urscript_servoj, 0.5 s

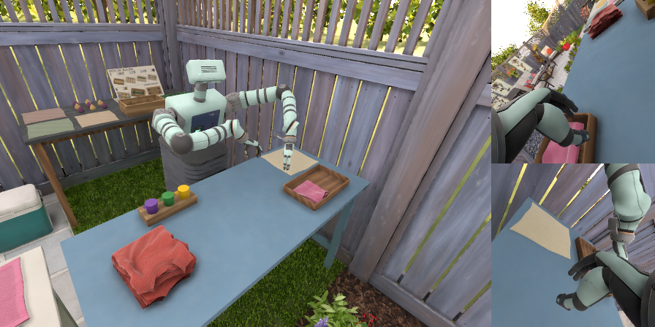R joints 101 40 -74 118 79 -70 71, 449 81 130, 5 6 -100, 55 83 8, 37, tips 13 15 104, 18 64 105, 3 64 105. L joints 115 68 -107 97 117 -30 5, 614 150 120, 5 -6 -100, -67 74 -8, 36, tips 13 -15 105, 18 -64 105, 3 -64 105. Torso joints 141. Base. Camera 1215 -728 775, -60 60 -53, 68 73 4
servoj([1.7654, 0.7054, -1.2914, 2.0563, 1.3737, -1.2196, 1.2369]) # right
rq_move(139) # right
set_thumb([0.013, 0.015, 0.104]) # right
set_index([0.018, 0.064, 0.105]) # right
set_middle([0.003, 0.064, 0.105]) # right
servoj([2.0128, 1.1869, -1.8726, 1.6943, 2.0449, -0.5318, 0.0790]) # left
rq_move(140) # left
set_thumb([0.013, -0.015, 0.105]) # left
set_index([0.018, -0.064, 0.105]) # left
set_middle([0.003, -0.064, 0.105]) # left
set_torso([0.141])
set_base([0.000, 0.000, 0.0000])

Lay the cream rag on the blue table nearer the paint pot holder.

servoj([1.7765, 0.4106, -1.3431, 1.9146, 1.2990, -1.2210, 1.2560]) # right
servoj([1.7800, 1.2825, -1.6686, 1.6320, 2.3649, -0.7347, -0.4619]) # left
set_base([0.000, 0.000, -0.0001])
